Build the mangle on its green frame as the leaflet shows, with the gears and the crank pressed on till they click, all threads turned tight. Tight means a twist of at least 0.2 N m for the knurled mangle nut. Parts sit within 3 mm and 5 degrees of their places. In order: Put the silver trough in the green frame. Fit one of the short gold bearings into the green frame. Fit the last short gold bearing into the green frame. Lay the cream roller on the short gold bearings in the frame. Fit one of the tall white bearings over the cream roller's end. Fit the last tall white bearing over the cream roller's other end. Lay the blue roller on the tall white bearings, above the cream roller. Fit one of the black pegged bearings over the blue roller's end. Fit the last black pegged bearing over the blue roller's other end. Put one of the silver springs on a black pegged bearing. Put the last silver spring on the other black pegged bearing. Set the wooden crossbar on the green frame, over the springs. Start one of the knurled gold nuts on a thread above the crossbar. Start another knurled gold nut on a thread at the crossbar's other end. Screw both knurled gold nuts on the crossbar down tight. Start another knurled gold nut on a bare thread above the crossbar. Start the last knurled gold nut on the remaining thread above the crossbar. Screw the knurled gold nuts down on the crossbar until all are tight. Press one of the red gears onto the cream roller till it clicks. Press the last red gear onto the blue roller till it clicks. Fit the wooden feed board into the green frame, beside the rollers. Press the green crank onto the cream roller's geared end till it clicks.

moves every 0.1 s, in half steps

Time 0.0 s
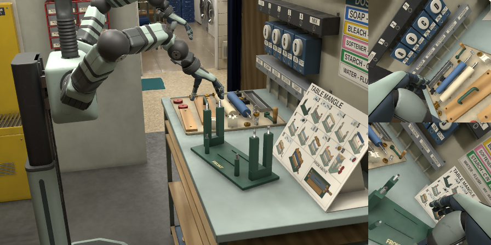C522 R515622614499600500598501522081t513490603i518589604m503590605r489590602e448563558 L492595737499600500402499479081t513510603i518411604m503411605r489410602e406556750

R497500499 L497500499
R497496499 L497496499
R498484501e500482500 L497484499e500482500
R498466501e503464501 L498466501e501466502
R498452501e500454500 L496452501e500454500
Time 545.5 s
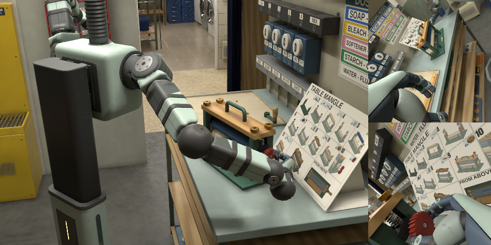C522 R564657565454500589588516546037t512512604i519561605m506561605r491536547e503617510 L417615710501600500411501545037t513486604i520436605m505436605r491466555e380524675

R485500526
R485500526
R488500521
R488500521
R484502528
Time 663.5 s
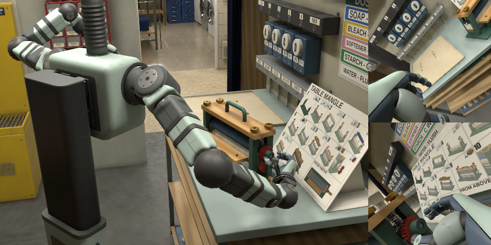C522 R566656560454497589589500546038t513514604i520565605m505565605r492534555e513619477 L422611688500600500407500463032t512489605i518419605m505470561r489419602e345583655

R532446436
R538450421
R544460413
R546466410
R539472423
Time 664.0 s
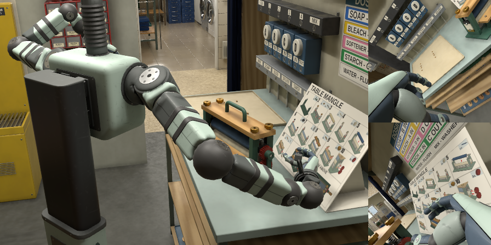C522 R576643539454497589589501546038t513514604i520565605m505565605r492534555e513612474 L422611688500600500407500463032t512489605i518419605m505470561r489419602e345583655

R528480441
R518488465
R508494485
hold
hold
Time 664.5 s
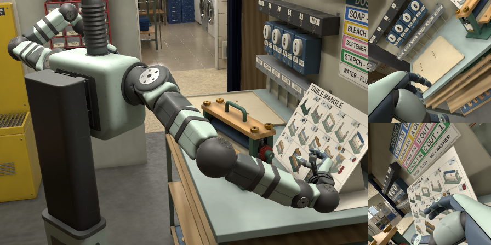C522 R581640531453497588588500547038t513514604i520565605m505565605r492534555e514611474 L422611688500600500407500463032t512489605i518419605m505470561r489419602e345583655

hold
hold
hold
hold
hold
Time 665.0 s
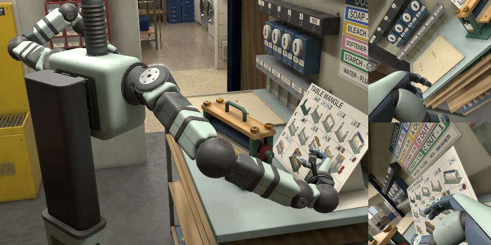C522 R581640531453497588588500547038t513514604i520565605m505565605r492534555e514611474 L422611688500600500407500463032t512489605i518419605m505470561r489419602e345583655

hold
hold
hold
hold
hold
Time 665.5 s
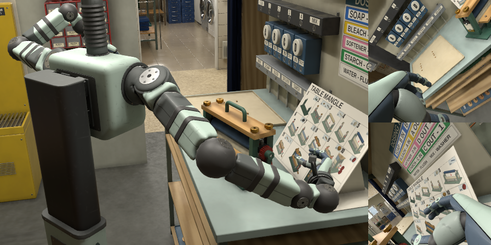C522 R581640531453497588588500547038t513514604i520565605m505565605r492534555e514611474 L422611688500600500407500463032t512489605i518419605m505470561r489419602e345583655

done
